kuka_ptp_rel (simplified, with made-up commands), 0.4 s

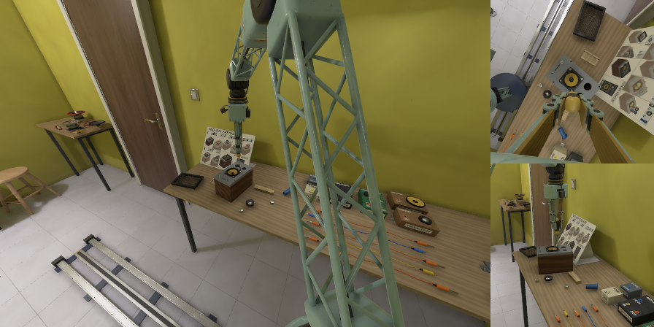R joints 9 31 88 0 61 -71, 826 -121 310, 0 0 -100, 88 -47 0, 30. Torso joints 31. Base. Head -24 32. Camera 62 174 722, 77 -34 -54, -40 -92 0

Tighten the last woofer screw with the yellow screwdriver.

PTP_REL {A1 0.14, A2 0.23, A3 -0.39, A4 -0.02, A5 0.16, A6 34.95}
GRIP(22.1)
